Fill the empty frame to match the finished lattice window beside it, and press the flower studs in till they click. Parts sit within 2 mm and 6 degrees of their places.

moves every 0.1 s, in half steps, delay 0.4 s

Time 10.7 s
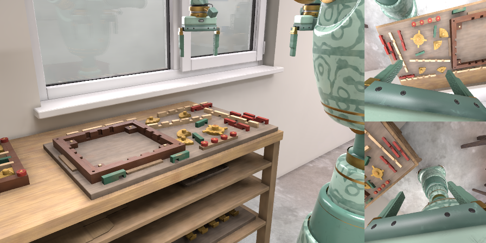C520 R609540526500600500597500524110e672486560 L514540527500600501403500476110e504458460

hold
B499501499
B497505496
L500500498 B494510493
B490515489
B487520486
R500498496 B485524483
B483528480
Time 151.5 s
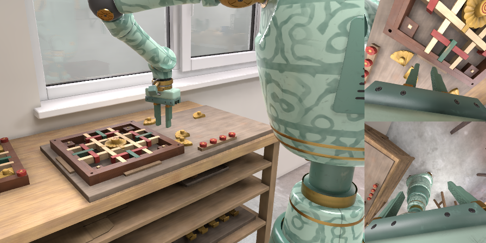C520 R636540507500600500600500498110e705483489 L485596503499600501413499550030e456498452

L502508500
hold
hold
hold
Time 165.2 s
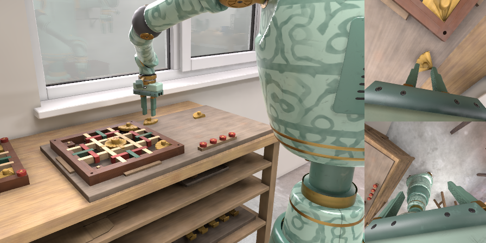C520 R636540507500600500600500498110e705483489 L465601546499600500412499547030e476510483

hold
hold
L500500498
L500498498
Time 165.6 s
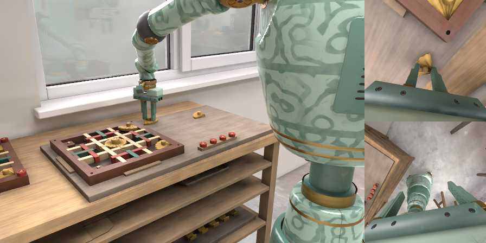C520 R636540507500600500600500498110e705483489 L465605546499600500411499546030e479514485

L500488498
L500476498
L496462496e477468490
L489452489500496500500
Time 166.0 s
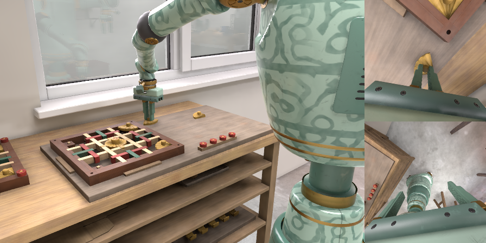C520 R636540507500600500600500498110e705483489 L465605546499600500411499546014e479514485

L473450471500490498500
L453458449500484498500
L432474429500478500500
L422488416498474500500
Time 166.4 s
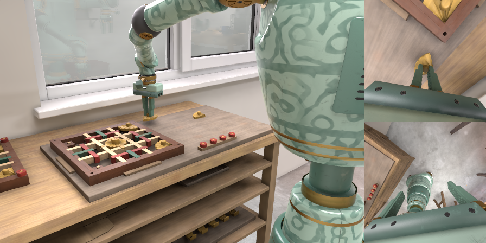C520 R636540507500600500600500498110e705483489 L465599546499600501411499546014e476510483

L418496410498472498500
L416498410500472498500
L416500410500472500500
L416500410500472500500
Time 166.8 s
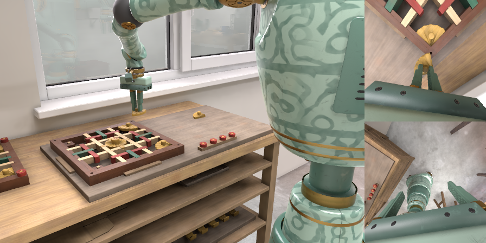C520 R636540507500600500600500498110e705483489 L453592534499600501406499533014e465503472

L416500412500472500500
L416500412498472500500
L416500412498472500500
L418500414500472500500
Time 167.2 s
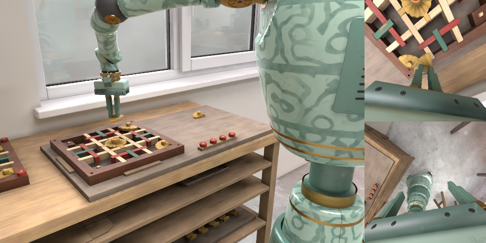C520 R636540507500600500600500498110e705483489 L435592514500600501401500512014e458499457

L429508425500476502500
L443518440500482502500
L467522465500490500500
L485520485500494500500
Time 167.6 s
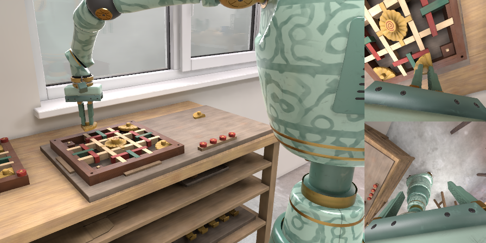C520 R636540507500600500600500498110e705483489 L417592494500600500400500491014e455496448

L496512496
hold
hold
hold
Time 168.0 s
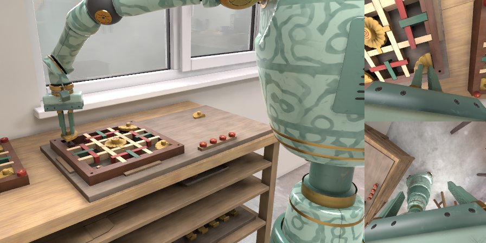C520 R636540507500600500600500498110e705483489 L407596483500600501402500479014e455499447

hold
L502500500
hold
L502500500
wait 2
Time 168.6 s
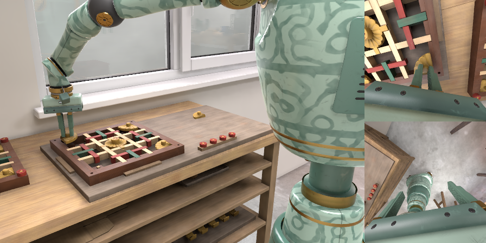C520 R636540507500600500600500498110e705483489 L406597483500600500402500479014e456501448

L500498500
L502500500
L504502500500502502500
L504506498
L502508498
L500508500
L496506502
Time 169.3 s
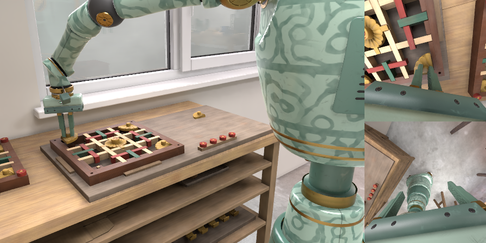C520 R636540507500600500600500498110e705483489 L407597483500600500402500479014e456501448

L494504499
L496506500
L500508500
L502508500
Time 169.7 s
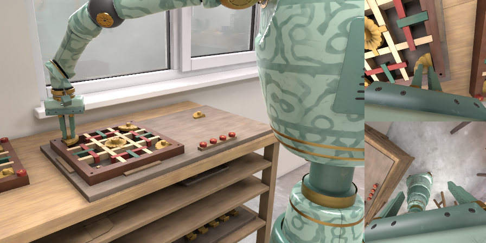C520 R636540507500600500600500498110e705483489 L407599483499600500402499480014e456501449

hold
L500502500
hold
hold
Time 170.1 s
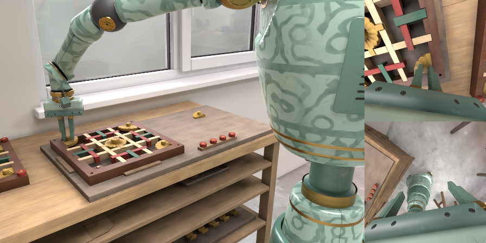C520 R636540507500600500600500498110e705483489 L406600483499600500402499480014e457504450

hold
L502502500502500500516
hold
hold
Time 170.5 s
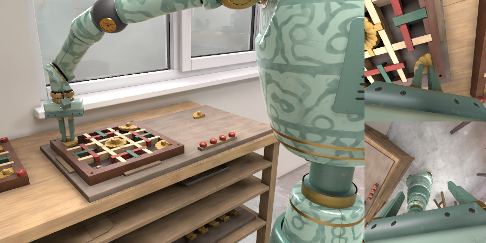C520 R636540507500600500600500498110e705483489 L406601483499600500402499480014e457504451

hold
L498492498
L500484498
L508476505
L521474516
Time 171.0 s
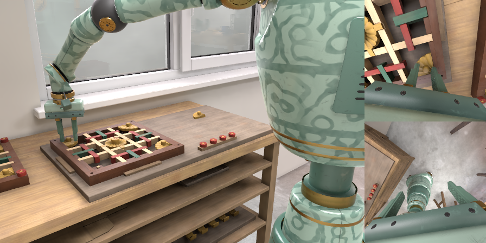C520 R636540507500600500600500498110e705483489 L407601483499600501402499480030e457504450

L543480532
L571490551498498500500
L590496565
L600498572500498500500e500494516
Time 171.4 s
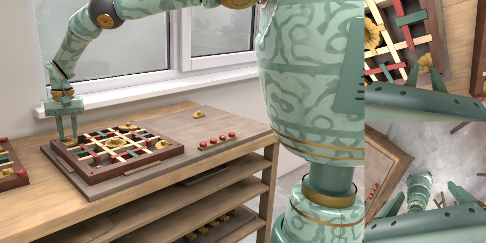C520 R636540507500600500600500498110e705483489 L407598484498600501402499480030e456501448

L601498574e505494527
L601498574500496498500e509504533
L602500572e512512539
L604500572500498500500e516514548
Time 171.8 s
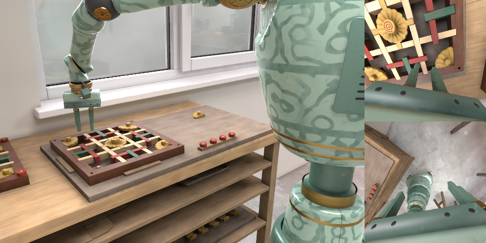C520 R636540507500600500600500498110e705483489 L421596494498600500402498479030e455497447

L603498574500498500500
L602498572
L601498574500498500500
L601500574500496500500
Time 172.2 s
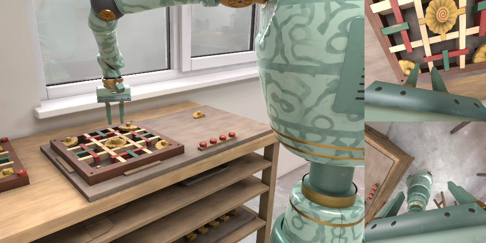C520 R636540507500600500600500498110e705483489 L443596510499600500403499477030e456497454

L601500574
L601498574e551512573
L601498574502498500500e559510574
L602498572
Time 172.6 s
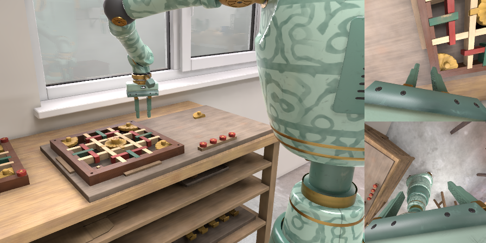C520 R636540507500600500600500498110e705483489 L465596527499600500403499475030e462501467

L602498572500498498500
L599500574500498498500
L592504567
L579508556502498500500
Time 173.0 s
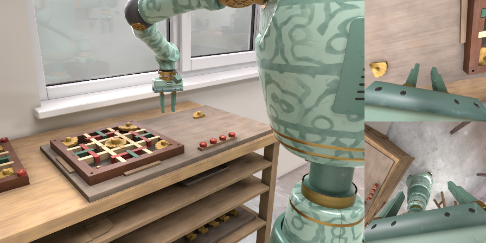C520 R636540507500600500600500498110e705483489 L487596544499600500404499473030e473504483

L554512539
L528518519
L507516507
L500508502
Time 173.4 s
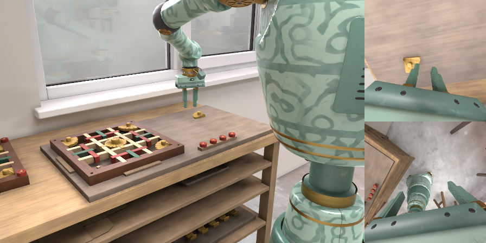C520 R636540507500600500600500498110e705483489 L509596560500600500404500472030e492509497

hold
hold
hold
hold
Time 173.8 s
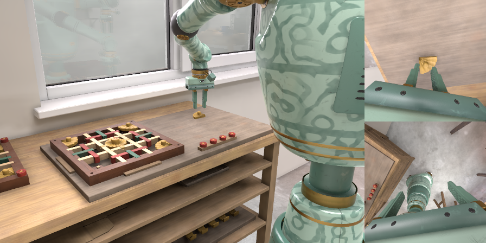C520 R636540507500600500600500498110e705483489 L517599566500600500404500471030e503513502

hold
L498498500
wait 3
L500510498500498500500
L500520498500496500500
L500524498
L500524500
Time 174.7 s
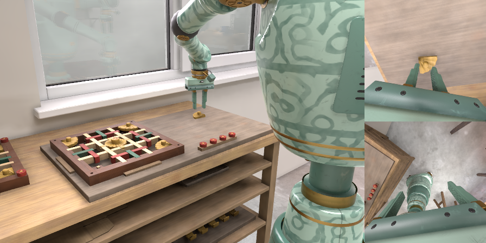C520 R636540507500600500600500498110e705483489 L516600566500600501404500471030e503513502

L500516500
L502506500500500500470
hold
hold
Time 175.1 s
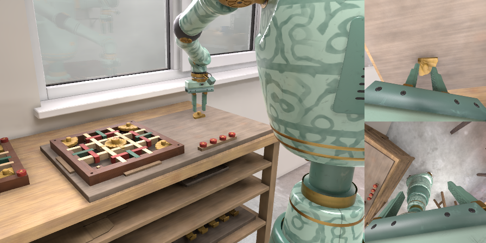C520 R636540507500600500600500498110e705483489 L516603566500600501405500470030e505515502

hold
hold
L500488498
L498476498
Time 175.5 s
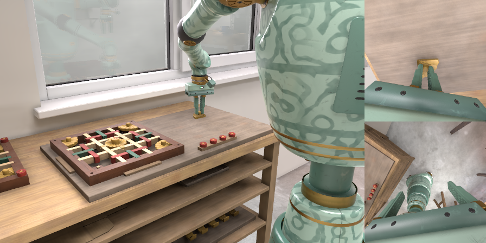C520 R636540507500600500600500498110e705483489 L516605566500600501405500470013e507517502

L494460495
L491450487500504500500e450458495
L476450459498514500500
L460458432498522500500
L445474408498530500500
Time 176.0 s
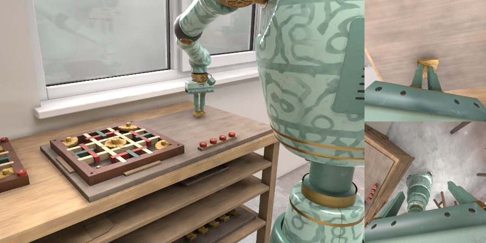C520 R636540507500600500600500498110e705483489 L516602565500600501405500470013e505515502

L436490395498536500500
L434496389498538500500
L434498389498536498500
L432500389498536498500
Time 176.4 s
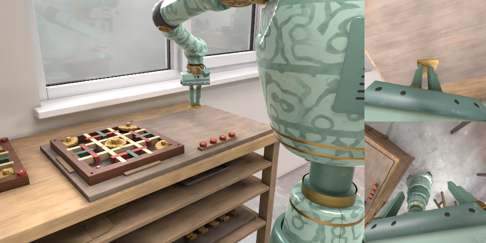C520 R636540507500600500600500498110e705483489 L510592555499600501402500481013e489506496

L432500389498538500500
L434500389498538500500
L434500389498538500500
L434500391500538500500
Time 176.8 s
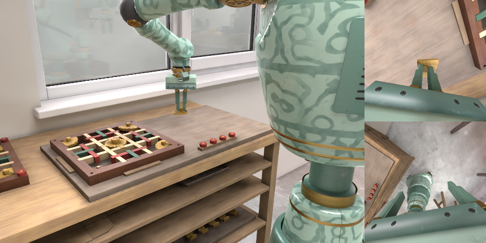C520 R636540507500600500600500498110e705483489 L496592532500600501400500509013e469501478

L434500391500536500500
L434500391498536500500
L434500391498536500500
L434500391500536500500e497464407
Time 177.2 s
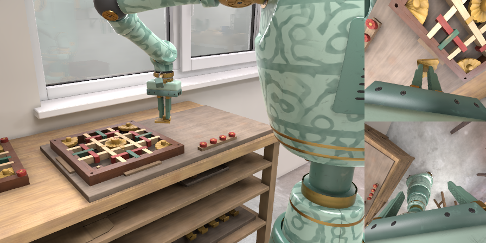C520 R636540507500600500600500498110e705483489 L482592508500600500407500537013e457497456

L434500393500538500500e503466406
L434500393500538500500
L434500393500536500500
L434500391500536500500
